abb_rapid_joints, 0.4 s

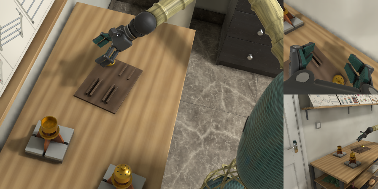R joints 112 44 65 112 64 39 52, 834 -75 150, 62 39 -68, 53 -85 1, 98. Torso joints 480. Base. Camera 299 1097 1473, 17 -62 -77, -91 -40 11
MoveAbsJ [111.8,44.3,64.7,111.7,64.3,38.8,51.8], vmax, fine, tool0;
g_MoveTo 98.0;
Set_torso [479.8];
Set_base [0.0,0.0,0.0];

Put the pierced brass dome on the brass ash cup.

MoveAbsJ [111.1,51.9,61.4,112.7,63.8,35.3,46.9], vmax, fine, tool0;
Set_base [0.1,0.0,0.0];
